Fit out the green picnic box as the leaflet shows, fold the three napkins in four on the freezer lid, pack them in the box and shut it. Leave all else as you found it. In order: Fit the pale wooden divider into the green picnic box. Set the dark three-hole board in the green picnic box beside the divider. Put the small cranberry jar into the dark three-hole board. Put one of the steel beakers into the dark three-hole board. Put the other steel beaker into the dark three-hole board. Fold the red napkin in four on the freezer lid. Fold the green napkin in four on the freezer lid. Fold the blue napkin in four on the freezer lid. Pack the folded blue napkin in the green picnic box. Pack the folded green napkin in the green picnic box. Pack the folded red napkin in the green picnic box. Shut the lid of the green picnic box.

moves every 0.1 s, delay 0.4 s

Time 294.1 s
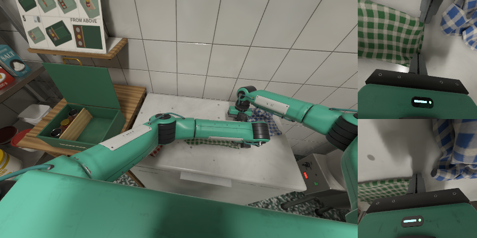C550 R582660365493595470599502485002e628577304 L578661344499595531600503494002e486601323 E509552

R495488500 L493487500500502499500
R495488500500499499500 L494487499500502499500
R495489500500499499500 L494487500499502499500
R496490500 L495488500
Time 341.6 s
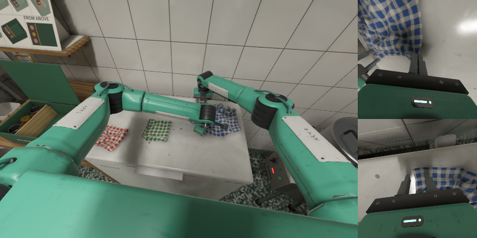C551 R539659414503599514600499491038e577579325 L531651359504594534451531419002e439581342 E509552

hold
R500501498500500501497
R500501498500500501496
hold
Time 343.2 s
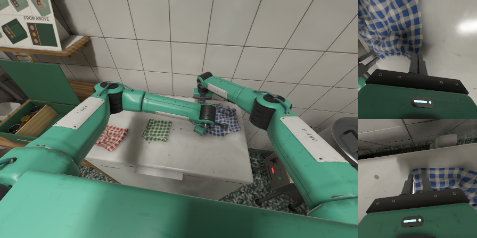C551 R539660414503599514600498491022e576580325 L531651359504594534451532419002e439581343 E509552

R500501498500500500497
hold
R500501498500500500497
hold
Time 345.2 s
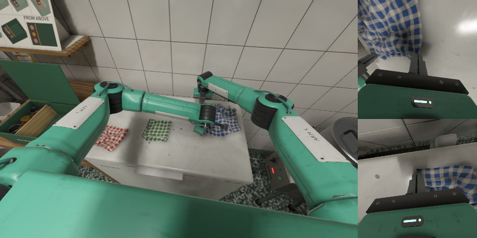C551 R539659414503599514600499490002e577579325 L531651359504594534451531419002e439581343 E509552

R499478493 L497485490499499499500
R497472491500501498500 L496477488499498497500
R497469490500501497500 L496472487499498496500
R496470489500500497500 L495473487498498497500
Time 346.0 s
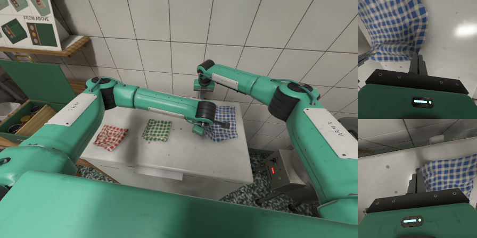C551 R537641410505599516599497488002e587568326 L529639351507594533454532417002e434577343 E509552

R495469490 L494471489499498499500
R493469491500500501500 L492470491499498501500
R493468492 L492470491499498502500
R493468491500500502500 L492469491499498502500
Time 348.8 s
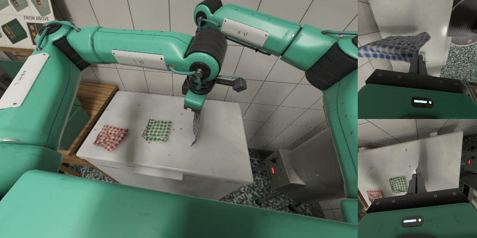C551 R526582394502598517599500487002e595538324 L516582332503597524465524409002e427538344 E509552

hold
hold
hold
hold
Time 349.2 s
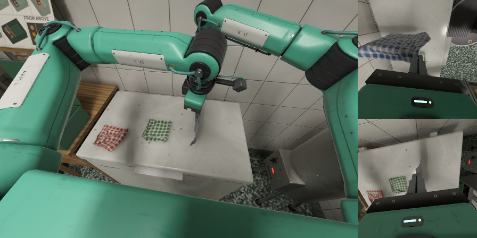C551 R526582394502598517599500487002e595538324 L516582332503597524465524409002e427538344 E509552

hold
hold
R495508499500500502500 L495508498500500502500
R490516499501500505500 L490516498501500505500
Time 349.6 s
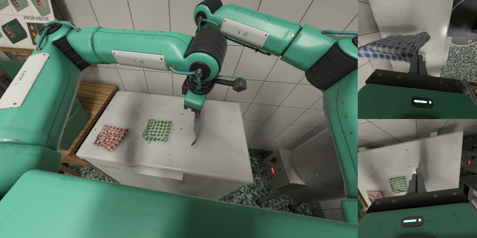C551 R526582394502598517599500487002e595538324 L516582332503597524465524409002e427538344 E509552

R488519500501500506500 L488519498501500506500
R491517500501500506500 L491517498501500505500
R501514498501500505500 L501514497501500505500e509496501
R512510496501500504500 L511511495501500504500e519485500
R518508496501500504500 L517508495501499504500e525488500
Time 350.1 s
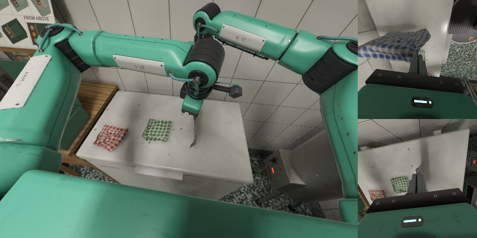C551 R524586394499598518599504487002e595540324 L514586332500597525464523410002e427539345 E509552

R518508497500500504500 L518508496500499504500
R517509497500500504500 L517508497500500503500
R516509497500500503500 L516509497501500503500
R516511497500500502500 L516512496
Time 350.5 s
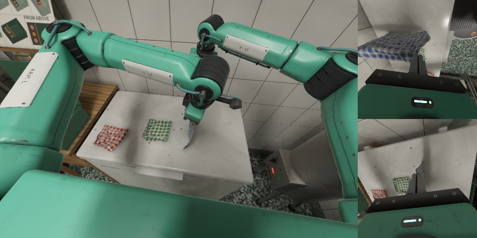C551 R525593394491598519598512487002e600546323 L515593331492596526462521410002e432537345 E509552

R517514496 L518514495
R518516496 L518516495
R518516496 L518516496
R518516496 L518516496
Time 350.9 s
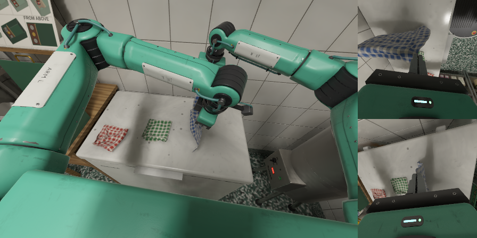C551 R532598393485597519598517487002e608550320 L523598330486595526462519410002e443537345 E509552

R518516496 L518516496
R518515496 L517515496
R518516496 L517515496
R517516496 L518516496
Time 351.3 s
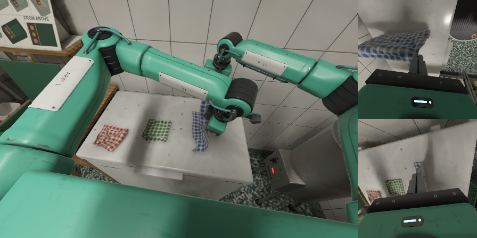C551 R541605392485597519598518487002e614554317 L531605329486595526462519410002e452541345 E509552

R517515496 L518516496
R517516496 L517515496
R518516496 L517515496
R517515496 L517516496
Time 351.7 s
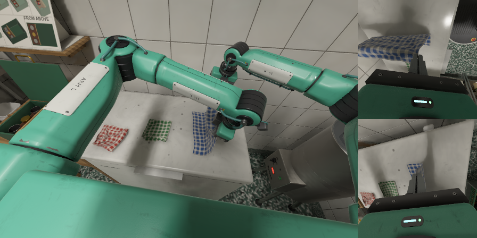C551 R549613391485597519598518487002e620558313 L539613328486595526462519410002e461545344 E509552

R517515496 L517516496
R517515497 L517515496
R516514497 L516514496
R509509497 L510509497
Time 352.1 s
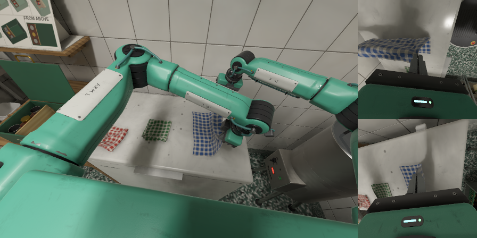C551 R557620390485597519598518487002e625561309 L548620327486595526462519410002e469550343 E509552

hold
hold
R498498499
hold
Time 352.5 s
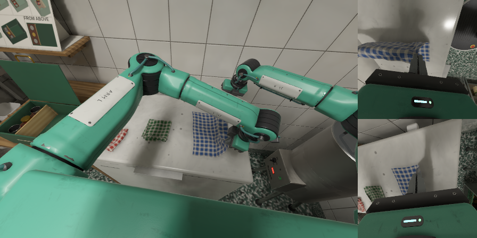C551 R564627389485597519598518487002e629565305 L554627326486595526462519410002e477555340 E509552

hold
R499499500
L498499500
hold
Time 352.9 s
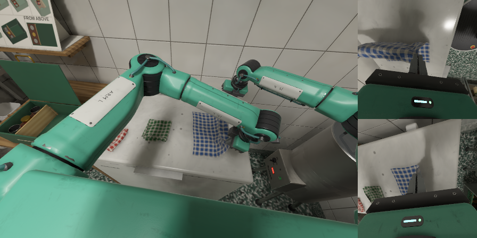C551 R565627389485597519598518487002e630565305 L555627326486595526462519410002e478555340 E509552

hold
hold
hold
hold
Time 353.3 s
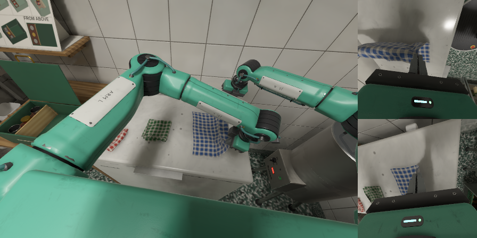C551 R565627389485597519598518487002e630565305 L555627326486595526462519410002e478555340 E509552

hold
R491501500500500496500 L493501499499500496500
R484503500500499493500 L487504500499499492500
R480504500499498491500 L483505501499499491500
R480505500499499491500 L483505500498499492500
R482505500499499491500 L485505499498498492500
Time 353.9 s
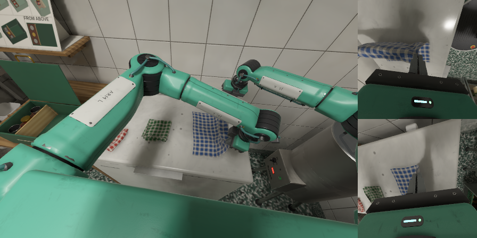C551 R565628389486597519598517487002e630565305 L555627326487596526462520410002e478555340 E509552

R483505500499499492500 L486505499499498492500
R483507499499499493500 L486508499499499492500
R484510499500499493500 L487511500499499493500
R484511500500498493500 L487512500499499494500
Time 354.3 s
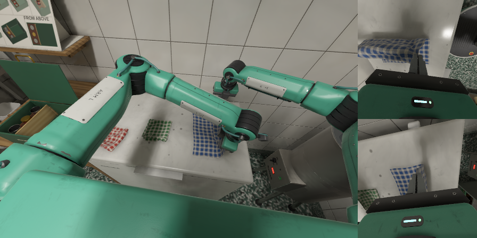C551 R557630389498598518599504489002e622564311 L549630326499597524466523409002e467558343 E509552

R485512500500498493500 L488512499499499493500
R486512500500499493500 L488512499499499493500
R485511499499499493500e475502511 L488511500499499493500
R485511499499499493500e473503511 L488511500500499493500
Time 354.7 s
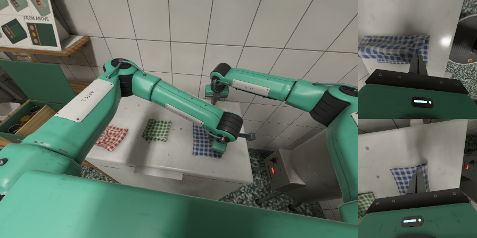C551 R550634389509598517599493491002e613564317 L543634326509597523471525408002e455562345 E509552

R486511499500499493500e475505509 L488512499500499494500
R487512499500499494500e476506508 L490512500499499494500
R488513500500499495500 L492513499499499494500
R489512500500499495500 L492512500500499495500
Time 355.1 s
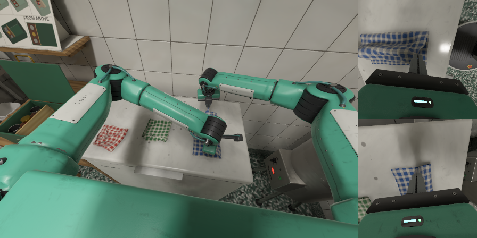C551 R544640390519597516598482493002e603565321 L538640326519595523475527407002e445567346 E509552

R490512499500499495500 L491512499500499495500
R490512499500499495500 L491512499500499495500
R489512499500500495500 L491513500500499495500
R489512499500500495500 L492513500499499495500
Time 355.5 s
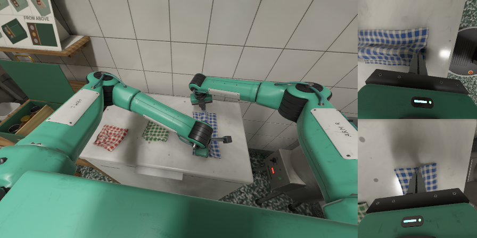C551 R538646390527595516596473494002e594567324 L534646326527594522478529407002e436573345 E509552

R490511499500499495500 L493512499499499495500
R494506500 L495506499
hold
hold
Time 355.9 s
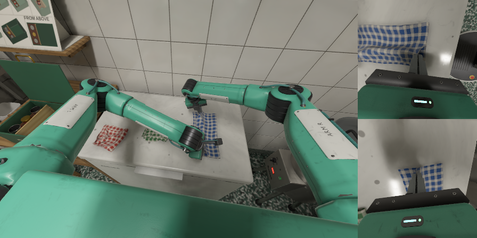C551 R534652390535593516594466495002e585570326 L530652327534591523482530406002e428578342 E509552

hold
hold
hold
R498501499 L499501499
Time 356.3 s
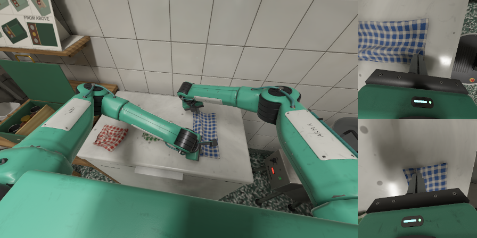C551 R532655390538591516593463496002e579573327 L528655327537590522483530406002e423582341 E509552

R497502499 L498503499
R497503499 L497504499
R497503499 L497504499
R496503499 L497504499
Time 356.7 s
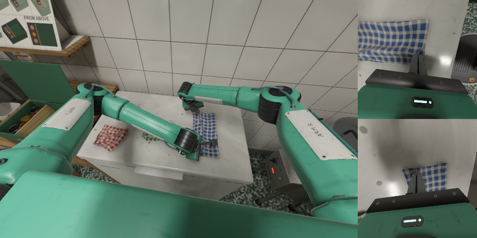C551 R531655390537591516593463496002e579573327 L528655327537590522483530406002e423582341 E509552

R496502499 L498503499
L499502499
hold
hold
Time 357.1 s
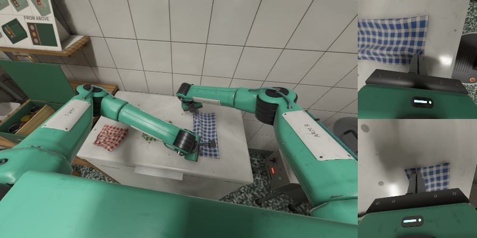C551 R530656390538591516593463496002e578574327 L527657327537590522483530406002e422583340 E509552

hold
hold
R500499499500500500516 L500499499500500500516
hold
hold
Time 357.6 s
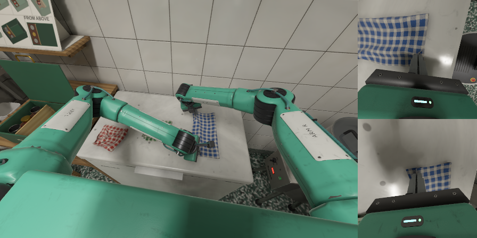C551 R529657390538591516593463496002e577574327 L526658327537590522483530406002e421583340 E509552

hold
hold
hold
hold
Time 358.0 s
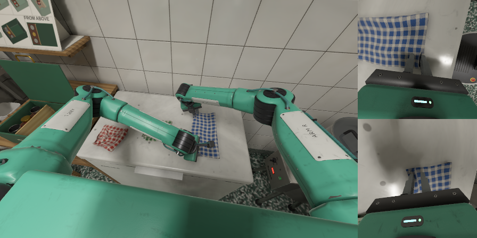C551 R529657390538591516593463496018e577574327 L526658327537590522483530406018e421583340 E509552

hold
R499494499 L499494499e499494502
R497489500 L497489499e497491502
R496487500 L496487499e495490502
R497487499500501501500 L496487500e497489502
R503483500500504505500 L498484503501500505500e504484506
R510477502501507509500 L499479506501500510500e517478508
R513475502502509511500 L501478506501500511500e520473509
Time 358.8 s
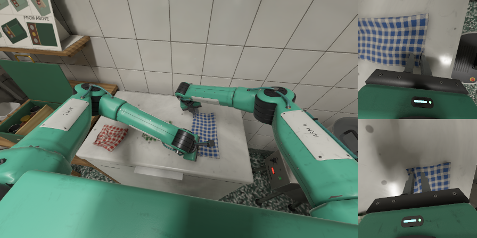C551 R528655391537591516593463496018e576573327 L525655327537590522483530406018e421581340 E509552

R512476501501508511500 L501479505501500511500e519474508
R507484500501505506500 L499487503
L499495500500500502500
R498500499500500500500
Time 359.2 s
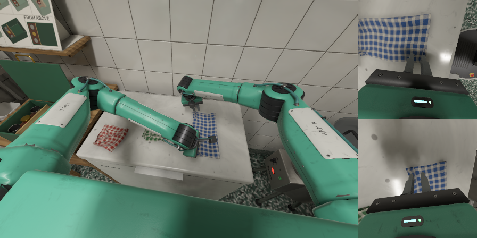C551 R529649391533593515594467492018e582569327 L525649328533592523482530406018e424574343 E509552

hold
hold
hold
R501499498 L501500499
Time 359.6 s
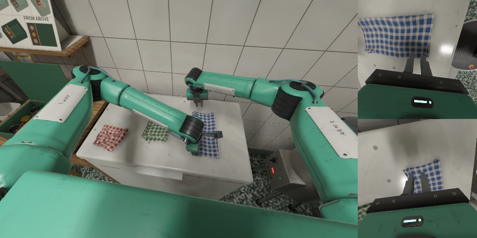C551 R532641392523596514596479482018e588567326 L524642330521595523478528406018e428567345 E509552

R501499498 L501500499
hold
hold
R507499499499507503520 L500499507498500500520
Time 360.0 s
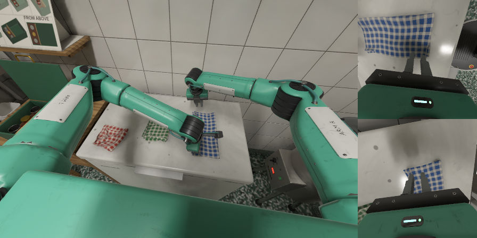C551 R532641392523596514596479482018e589567326 L524642330521595523478528406018e428567345 E509552

R513499498498514506500 L500498516496500500500
R516499498497515507500 L500498520495499499500
R515498498497515507500 L499499520494499499500
R514498498497516506500 L499499519494500499500
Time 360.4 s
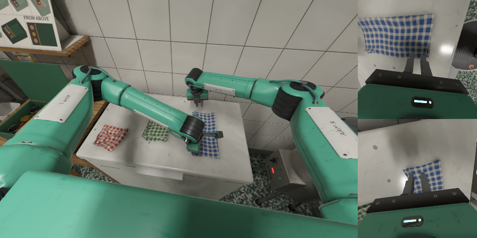C551 R533641392523596513596480481020e589567326 L524642330521595523478527406018e428567345 E509552

R515498498497516506500 L499498519495500499500
R515499498498515507500 L499499519495499500500
R515499498498515507500 L499499519495499500500
R514498498497515506500 L500498519495500499500
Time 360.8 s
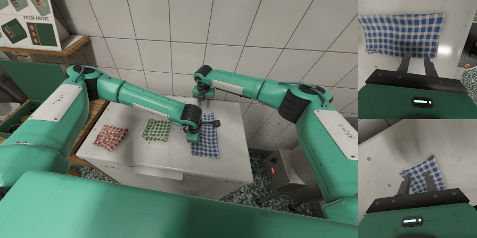C551 R539641392515599504591488459038e595569324 L524642339522596515480519404038e424566344 E509552

R514498499497516506500 L499498519494500499500
R514498499497516507500 L498498519494499499500
R514498498498515507500 L499498519495499499500
R514498498498515506500 L500498519495500499500
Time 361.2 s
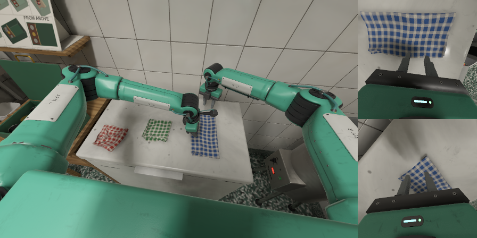C551 R545641391506600499581494441038e601571321 L523642347523597508481513403038e422566344 E509552

R513499499497515506500 L500499519495500500500e506501501
R508503498498516505500 L502503523497499500500
R502507498498517504500 L505507527499499500500
R499509497498518503500 L506508528499499500500
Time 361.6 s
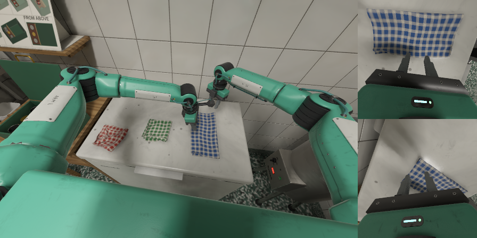C551 R552640391494600494562499422038e607573318 L523641358525597499481503402038e420567343 E509552

R500508497498518503500 L506508527499499500500
R500508497498517503500 L506508527499499500500
R500508497498517503500 L507508528
R499509497498518502500 L507508528500499500500
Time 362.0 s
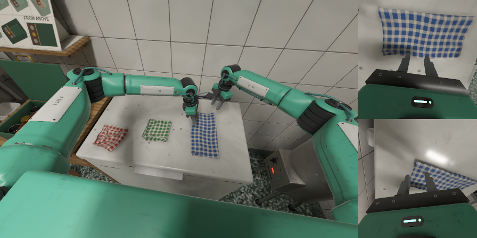C551 R555642391484599493541500409038e611575316 L524643369525597494482499402038e424568344 E509552

R500509497498518502500 L506508528499498500500
R500509498499517503500 L506508528
R500508498499516503500 L506507525500499500500
R499504498499510502500 L503504514
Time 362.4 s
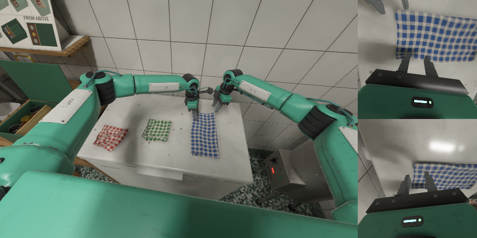C551 R555646390479598494518498402038e613579313 L526647380525597493483497401038e432572344 E509552

L500501504500500500500
hold
hold
R500499499
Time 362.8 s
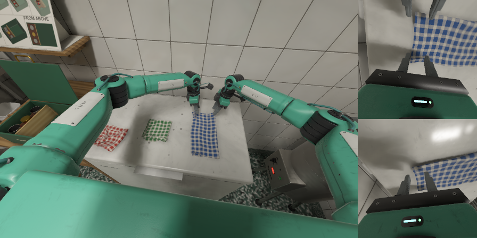C551 R555651390474596498489495401038e616582311 L529651393525596491485495401038e442575344 E509552

hold
L499498499
R499499499
hold
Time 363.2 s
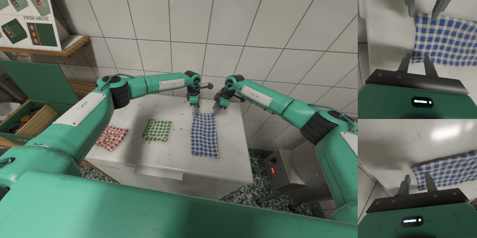C551 R555651390473596498488495401038e616583311 L529652394525596491485495401038e443576344 E509552

hold
L499499499
hold
R498502499 L499502500
R497509500 L499509500
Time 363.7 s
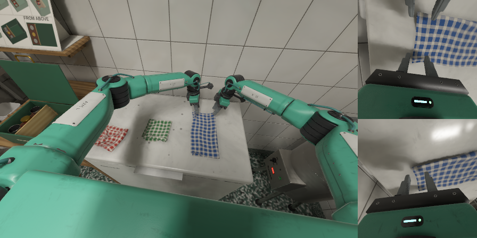C551 R555651390473596498488495401038e616583311 L529651394525596491485495401038e443576344 E509552

R496515500 L499515501
R496516500 L499516501
R497513500 L499513500
R499507499 L498507500
R499504498 L499503499
R499503498 L499503498
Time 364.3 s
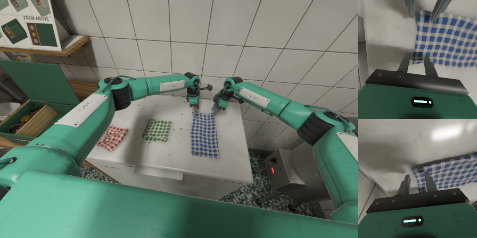C551 R554655390473596498489495401038e614584311 L528655395525596491485495401038e445578343 E509552

R500502499 L499503499
R500502499
hold
hold
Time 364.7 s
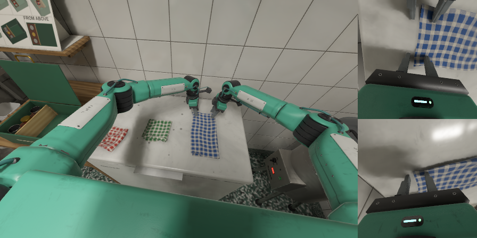C551 R554659390473596498488495401038e613587311 L528660395525596491485495401038e446580343 E509552

R500502499499500499497 L499501499500500500497
hold
R499502499500500500497 L499501499500500500497
hold
